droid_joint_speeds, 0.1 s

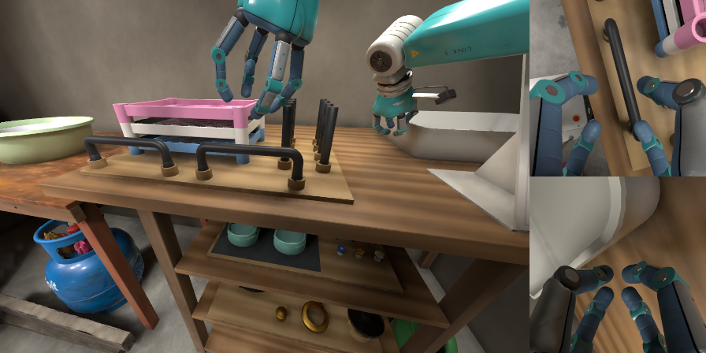R joints 88 15 -69 37 -138 77 123, 724 -163 65, 52 -37 -77, -6 88 -47, 16, tips 0 -15 124, 14 0 123, 0 14 123, -14 0 123. L joints 112 37 -88 105 -78 100 124, 413 121 153, 10 40 -91, 79 53 32, 50, tips 0 31 123, 32 0 123, 0 -32 123, -32 0 123. Torso joints 316. Base. Head 17 28. Camera 166 27 172, 84 26 -47, 29 -96 0

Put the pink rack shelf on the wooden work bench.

[0.04, 0.00, 0.00, 0.22, 0.01, 0.17, 0.10, 0.88, 0.000, 0.000, 0.000, 0.000, 0.000, 0.000, 0.000, 0.000, 0.000, 0.000, 0.000, 0.000, 0.00, 0.00, 0.00, 0.00, 0.00, 0.00, 0.00, 0.61, 0.000, 0.000, 0.000, 0.000, 0.000, 0.000, 0.000, 0.000, 0.000, 0.000, 0.000, 0.000, 0.000, 0.000, 0.000, 0.00, 0.00, 0.00]
